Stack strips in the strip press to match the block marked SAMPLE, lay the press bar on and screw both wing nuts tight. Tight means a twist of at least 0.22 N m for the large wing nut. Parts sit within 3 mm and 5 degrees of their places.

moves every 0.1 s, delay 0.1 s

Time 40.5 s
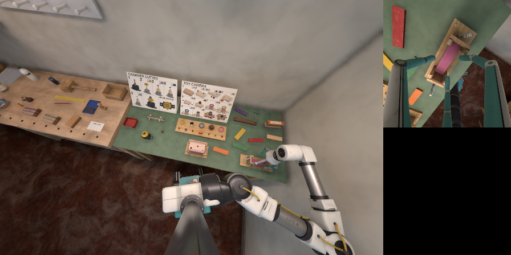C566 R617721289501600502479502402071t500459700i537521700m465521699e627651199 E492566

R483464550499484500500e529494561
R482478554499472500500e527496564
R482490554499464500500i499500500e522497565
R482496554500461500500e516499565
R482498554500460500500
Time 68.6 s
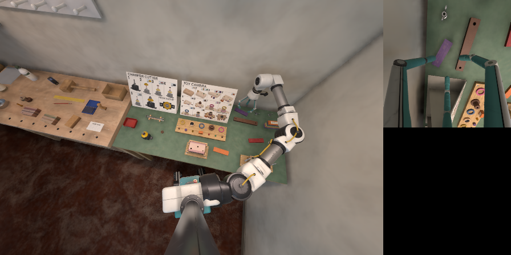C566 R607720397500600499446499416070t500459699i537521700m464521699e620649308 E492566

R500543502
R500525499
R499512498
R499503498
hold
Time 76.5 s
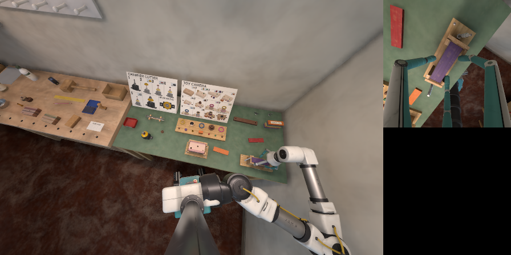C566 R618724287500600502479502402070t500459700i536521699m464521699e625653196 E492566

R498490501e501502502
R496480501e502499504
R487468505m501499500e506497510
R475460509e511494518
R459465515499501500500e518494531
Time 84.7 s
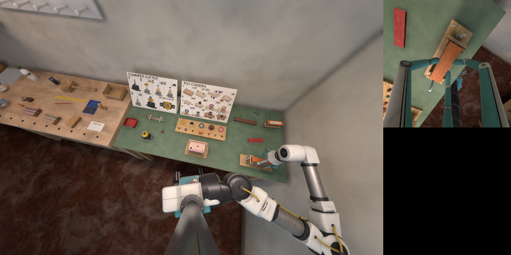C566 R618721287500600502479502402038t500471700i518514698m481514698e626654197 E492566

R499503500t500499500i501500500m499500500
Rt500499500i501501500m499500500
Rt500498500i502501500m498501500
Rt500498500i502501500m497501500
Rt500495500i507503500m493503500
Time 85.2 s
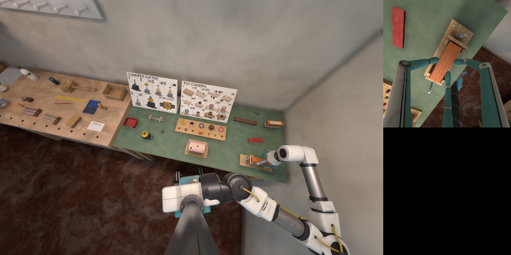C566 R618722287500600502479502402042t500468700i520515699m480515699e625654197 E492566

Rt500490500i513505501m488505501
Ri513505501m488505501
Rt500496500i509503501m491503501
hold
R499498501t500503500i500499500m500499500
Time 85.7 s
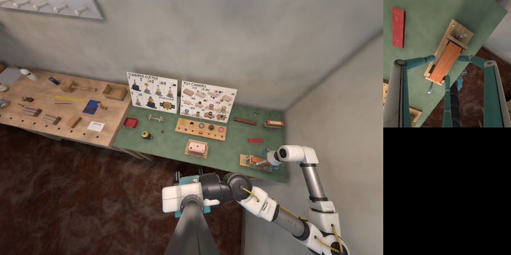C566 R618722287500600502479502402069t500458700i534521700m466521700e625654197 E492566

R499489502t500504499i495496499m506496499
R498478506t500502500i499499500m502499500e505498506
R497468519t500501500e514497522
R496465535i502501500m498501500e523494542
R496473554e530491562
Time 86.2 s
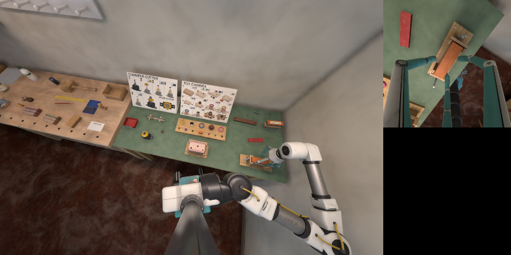C566 R618715291501600502479502402063t500462700i533519700m468519700e627653200 E492566

R495485567499501500500e531490575
R494495574e527492580
R493498576500502500500e520493581
R493499575e513494578
R493499575500502500500e507494576
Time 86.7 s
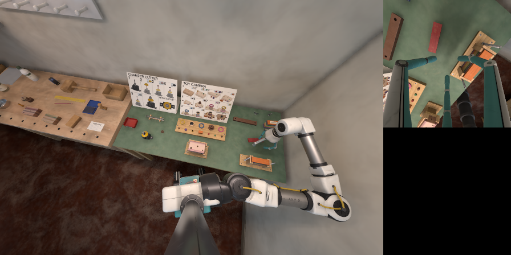C566 R616710320500600500477500403064t500462700i533519699m467519699e639650231 E492566

R493499575e501494575
R494499574
R494501574501501499500
R494505572501502499500
R494518567
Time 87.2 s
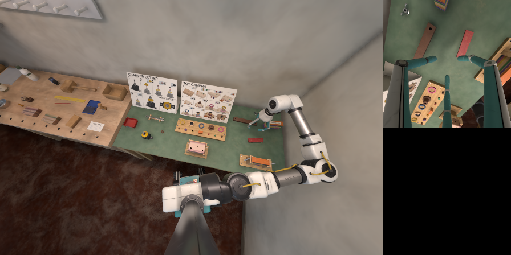C566 R614710353500600499476499403064t500462700i533519699m467519699e640647265 E492566

R495532559
R496547543501500500500
R498555527
R499551512
R499541503
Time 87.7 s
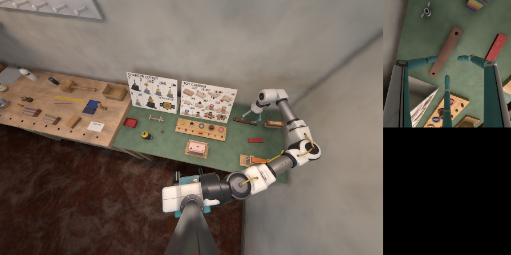C566 R612728374500600499475499403064t500462700i533519699m467519699e633649287 E492566

R499524499
R499511498
hold
hold
R499499499
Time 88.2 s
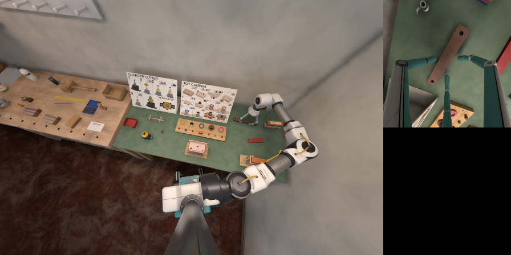C566 R612737375500600500475500403064t500462700i533519699m467519699e632651288 E492566

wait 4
R499498497
hold
hold
R499498498
hold
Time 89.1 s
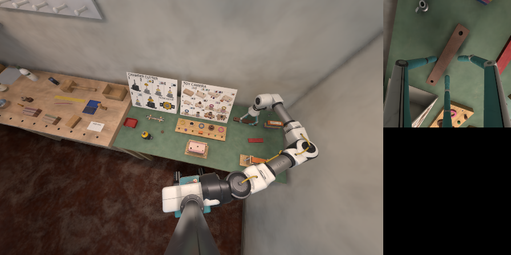C566 R612737374500600500475500403064t500462700i533519699m467519699e633651288 E492566

hold
R501500500
R503502501t500503500i498499500m502498500
R503507501t500509500i493496500m507496500
R501511500t500512500i490494500m510494500
R499511499t500513500i490494500m510494500
R499508499t500501500i491495500m504498500
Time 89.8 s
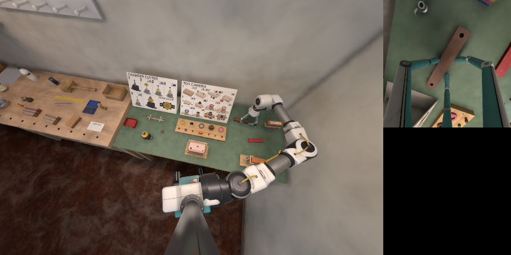C566 R613740375500600500475500403046t500471700i526515699m475515699e632652288 E492566

R499505498t500504498i497497499m503497499
Rt500509497i495494497m506494497
Rt500512497m507493497
R499499499t500512498i495493498m507492498
Rt500511498
R499497499i495492499
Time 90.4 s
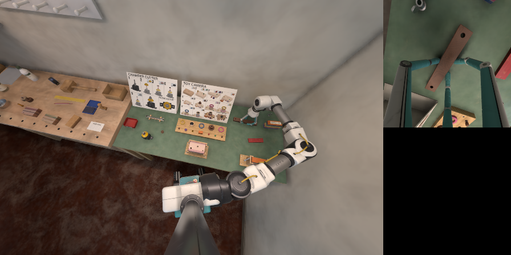C566 R613742375500600500475500403040t500472699i521514698m479515698e632653288 E492566

R499488499m505491498
R499476499e501492499
R499457498
R499443495i497492498m504491498
R499434485
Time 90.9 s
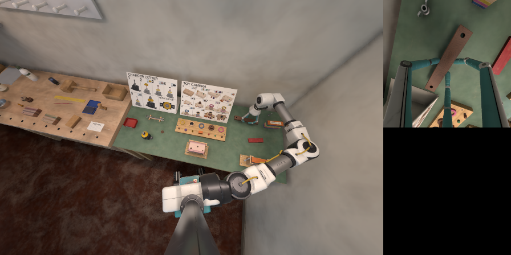C566 R613735375500600500475500403039t500472699i521514699m479514699e633650287 E492566

R500434473
R501445455
R502460440500499499500
R503478429
R503489425499498500500i498492498m503491498
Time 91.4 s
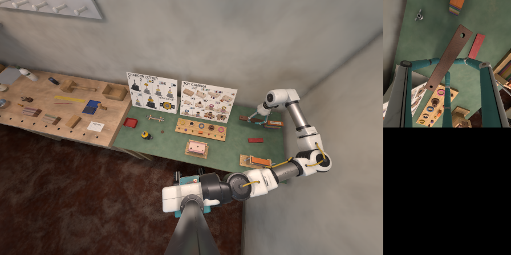C566 R614710358501600501475501403039t500471700i521513699m479514699e637646275 E492566

R503496424e510505430
R502498424e505509428
R502499424499499500500
R502499423
R503499423499498500500
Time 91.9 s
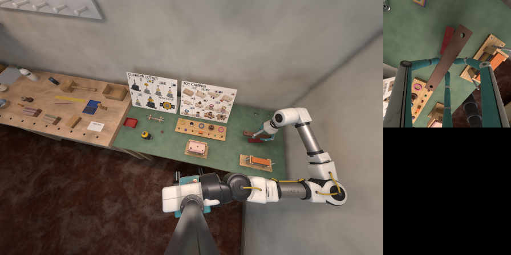C566 R616708326501600501477501403040t500471700i521513698m479513699e641649244 E492566

R503499424
R502498426e475495420
R502498431499499501500e471496426
R502501445e473499441
R501503462
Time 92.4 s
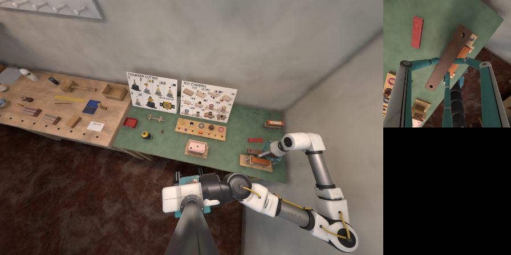C566 R617708294501600501479501402040t500471700i521513698m479513699e632649210 E492566

R500505480t500512497i499492499
R500504492
hold
hold
hold
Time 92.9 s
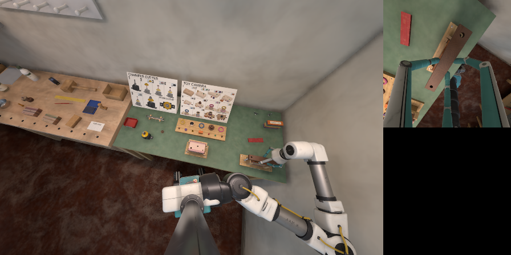C566 R618710287500600500479500402040t500471700i522513698m479513698e627650199 E492566

hold
hold
hold
R498499502
R498499503
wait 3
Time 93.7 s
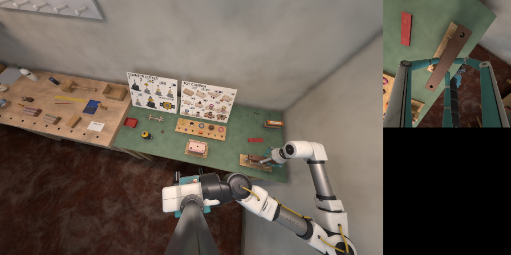C566 R618711287500600500479500402040t500471700i522513698m479513698e627649200 E492566

R499501499
R499504499500501500500
R499506499
R499506500
R499506500
R498506500
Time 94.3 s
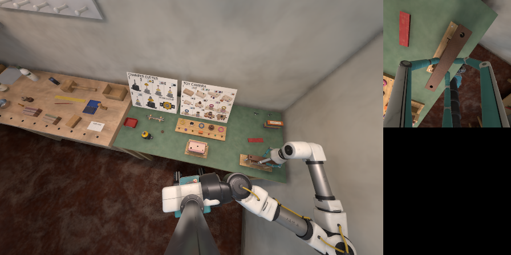C566 R618713287500600500478500402040t500471700i522513698m479513698e627649199 E492566

hold
hold
hold
R499503500
R499508500e499505498
R499511500
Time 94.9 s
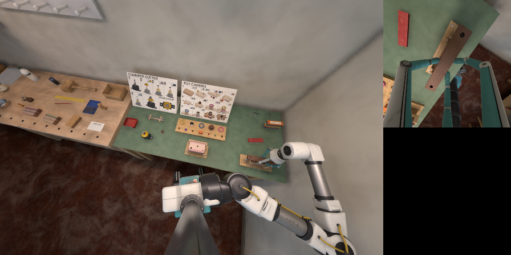C566 R618715287500600500478500402040t500471700i522513698m479513698e627650199 E492566

R499511500t500510498i499494499m502493499
R499507501t500503500i500498500m501498500
R499504500t500499500i501500500m499500500
Rt500499500i501500500m499500500
Rt500498500i502501500m498500500
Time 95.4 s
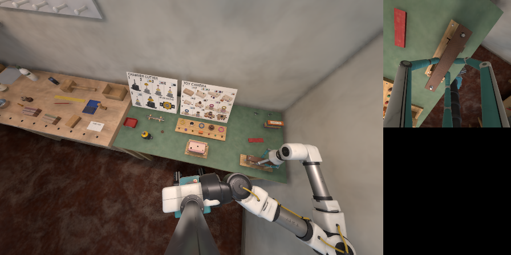C566 R618718287500600500478500402041t500470700i522514699m479514699e627650198 E492566

Rt500498500i503501500m497501500
Rt500495500i507503500m493503500
Rt500493499i509504500m489505500
Ri507504501
Rt500498500i504502501m495502501
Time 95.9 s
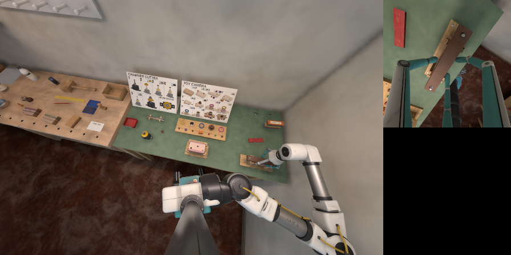C566 R618718287500600500478500402056t500464700i529517699m472517699e626650198 E492566

R499497501t500503501i498499501m502498501
R498488501t500509500i492495500m508495500
R499476501t500512500i489494500m510494500
R500460505t500503499i497498499m503498499
R503448511t500507498i492495498m508495498e509479515
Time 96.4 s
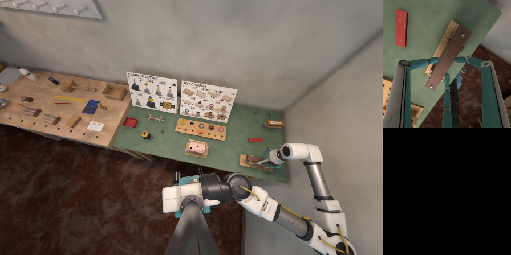C566 R618715287500600500478500402047t500470700i525515700m474515699e627649198 E492566

R509444526t500504500i498499500m503498500e515465528
R515449541t500503500i497498500m503498500e520463542
R521464555500504500500t500505500i493496499m507496499e523475556
R525478564500509500500t500500501i499500500m500500501e523489564
R527490568500513499500t500504499i495497499m505497499e521500568
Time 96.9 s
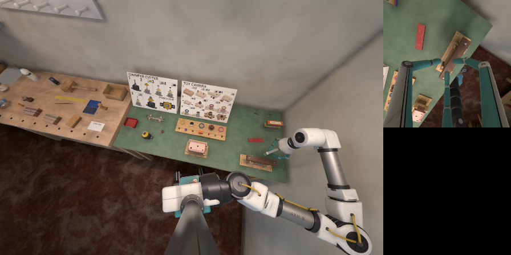C566 R623695300500600500477500403033t500476699i519511699m480511698e633638213 E492566

R527496569500515499500t500498500i505503501m496502501e517503569
R527499569501515499500t500498500i504502501e513508567
R527499569501515499500t500497501e508510568
R527498569501515499500
R527498569501515499500
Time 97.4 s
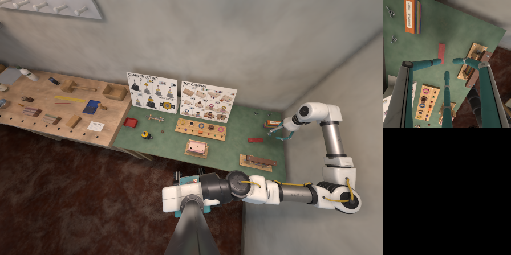C566 R636693329499600500457499410035t500476699i521512699m479512699e640639243 E492566

R527498569501515499500
R527499566501515498500
R525499561501514498500e485512569
R522498553501512498500e483505561
R517497540501509498500e484501548
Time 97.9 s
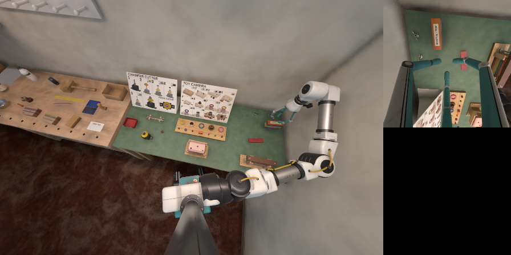C566 R648693359499600500438499422036t500475699i521512699m479512699e637646274 E492566

R511497526501507498500e488498533
R506497513e493498518
Re496500508
hold
hold
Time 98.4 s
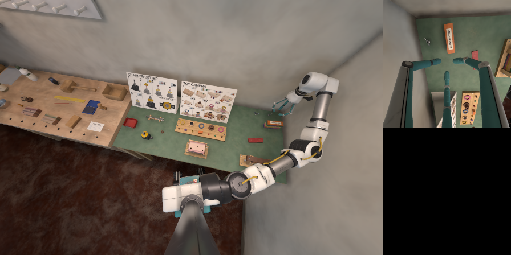C566 R653693371500600500430500428036t500475699i521512699m479512699e632646287 E492566

hold
R499499499500500500500
R499504499e499506504
R499512499e498516504
R499521499e499526505
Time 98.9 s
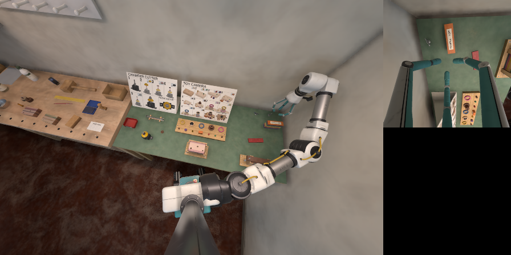C566 R653693371500600500430500428036t500475699i521512699m479512699e632647288 E492566

R499528499e500531504
R499532499e500533503
R499527498e501529503
R499524498500500500500e500529504
R499521498e500528504
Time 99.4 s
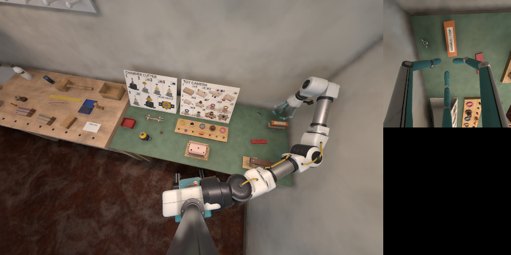C566 R654695365500600500430500428036t500475699i521512699m479512699e634648281 E492566

R498521499e500529505
R498516499e500528505
R498507498e499520504
hold
hold
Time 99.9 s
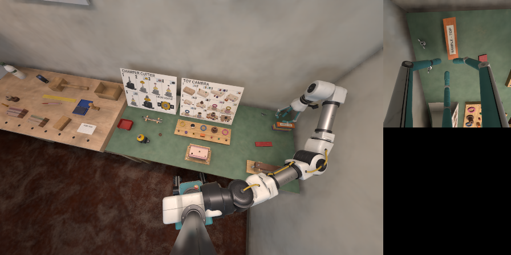C566 R655692357500600500431500428036t500475699i521512699m479512699e635649274 E492566

hold
hold
hold
R503492503
R508486509501500499500
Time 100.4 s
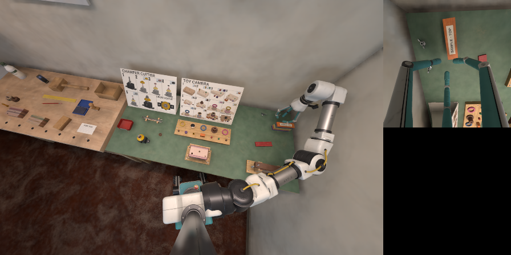C566 R655692357500600500430500428036t500475699i521512699m479512699e635650274 E492566

R518488523502500498500
R527498535504500496500
R533515543505500495500
R534530543505500494500
R527545533
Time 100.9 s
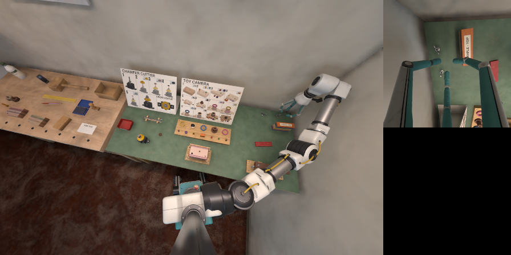C566 R666692370503600504430505428036t500475699i521512699m479512699e630648287 E492566

R518553521
R509551509
R504541502
R500524499
R498511498
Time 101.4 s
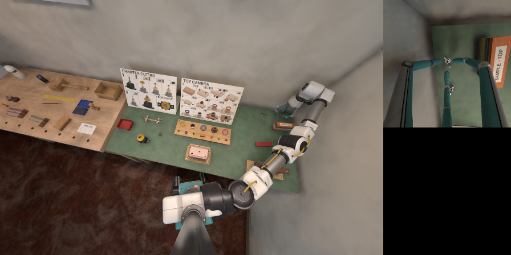C566 R673713378506600506431508428036t500475699i521512699m479512699e623651295 E492566

R498503498
hold
hold
hold
R498504498500501500500
R498510498500502500500t500502500i498499500m502499500
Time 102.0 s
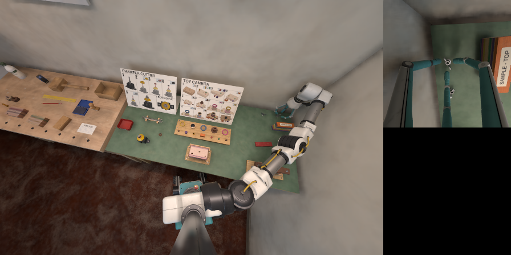C566 R673715379507600506431509428036t500475699i521512699m479512699e624653295 E492566

R498514497t500508500i493496500m507497500
R498514497t500512500i490494500m510495500
R498510497t500503499i496498499m503498499
R498506498t500507498i491495497m509495497
Rt500502500i498499500m502498500
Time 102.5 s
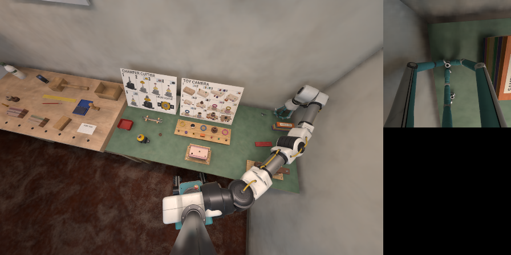C566 R673720379507600506430509430017t500485699i513507699m487508699e624655295 E492566

Rt500503500i497498500m503498500
Rt500504499i492496498m506497499
R498499497t500505498i491495497m508497497
Rt500506498i490495497m509496497
R498497497
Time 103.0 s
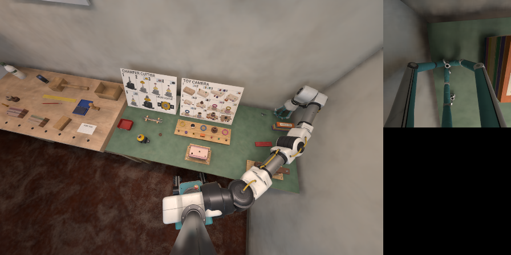C566 R673721379507600506430509430011t500488698i511506699m489505698e623655295 E492566

R498488497
R498476497
R498458497
R497444497
R496433496
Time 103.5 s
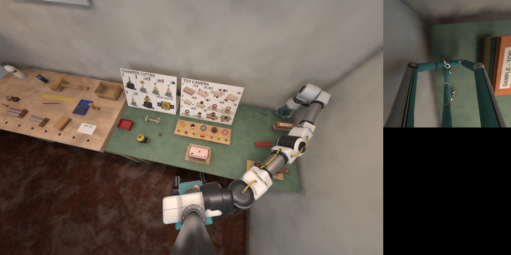C566 R673715378507600506430509430010t500489698i511506699m489505698e623652295 E492566

R495429492
R493430481
R490436468
R486451451500501500500
R482467439500502501500
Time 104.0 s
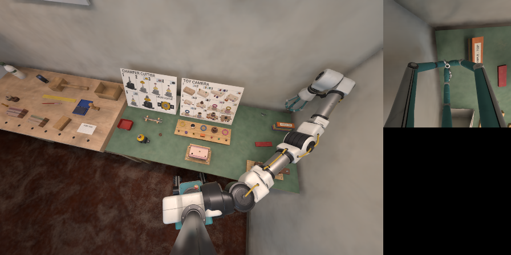C566 R672686374507600506430509430010t500489698i511506699m489505698e625641293 E492566

R478482431499502501500
R477492428499503501500
R476497427499503502500
R476498427499503502500t500504499i490496496m509498497
R476498427499503503500e511483421
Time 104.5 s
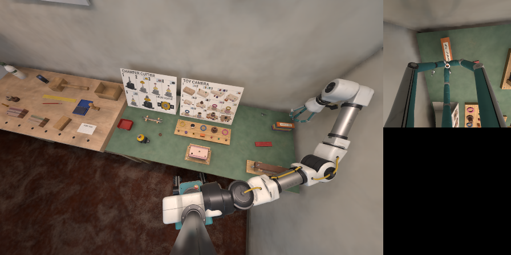C566 R663678346508600506427510432010t500489698i511506699m489505698e639645263 E492566

R476499428499503503500e504477422
R476500428499503503500e495464417
R477499428499503502500e485450415
R476497428499503502500e478452420
R476497429499504502500
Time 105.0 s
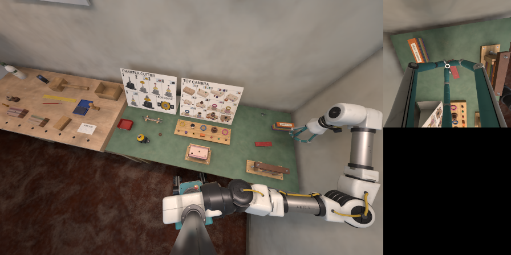C566 R653678315506600504424508435010t500489698i510506699m489505698e639631226 E492566

R477498429499504502500
R478499429499504502500
R479499430499503502500e470503437
R480500436499502502500e471509444
R484504451e479517458
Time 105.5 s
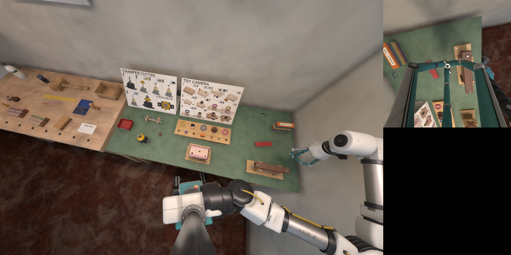C566 R644677284505600503421506439010t500489698i510506699m489505698e627622195 E492566

R489508467499501501500e487517473
R494509484
R498507494
hold
hold
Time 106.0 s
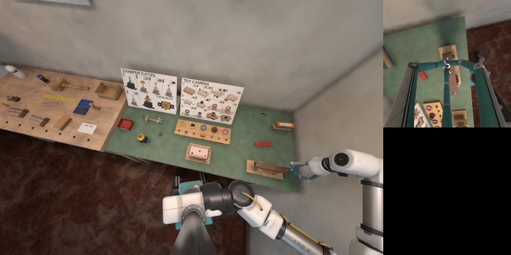C566 R640681270504600503420505441010t500489698i510506699m489505698e621628183 E492566

hold
R500509500
R502520500
R502527499
R501525499
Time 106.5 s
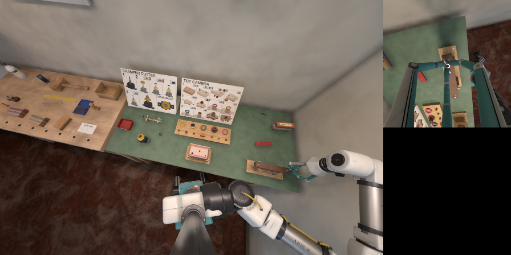C566 R641685270504600502420504441010t500489698i510506699m489505698e621629182 E492566

R500518500i489496496m510498497
R499511500
R499506500
R499503500500503500500e502506501
R499501499500514500500
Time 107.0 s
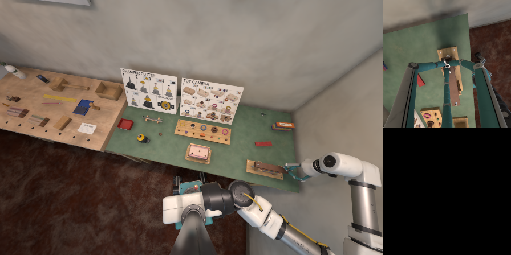C566 R641692270504600502420504441010t500489698i510506699m489505698e621631181 E492566

R499500499500528500500t500502500i491497497m510499497
R499500499500543500500t500503499i489497496m511497496e500489504
R499500499500554500500
R499500500500559500500m510497497e501485506
R499499500500557500500m510498497
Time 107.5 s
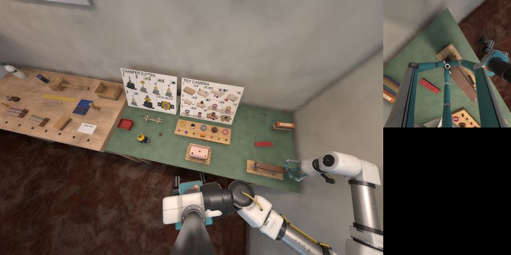C566 R641692270504600500401504490010t500489698i510505698m489506698e621628182 E492566

R499497500500540500500
R499494499
Rm510496496
hold
hold
